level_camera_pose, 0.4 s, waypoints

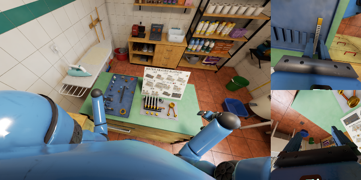R 481 611 185, 30 90 31, -70 -1 71, 94. L -278 772 348, 0 100 0, -19 0 -98, 20. Base. Camera 1718, 0 82 57, 100 0 0
R620653296530590531430499571094 L430693337500600500481500402020 B500500500

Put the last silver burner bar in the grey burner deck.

L431701337500600500482500402020
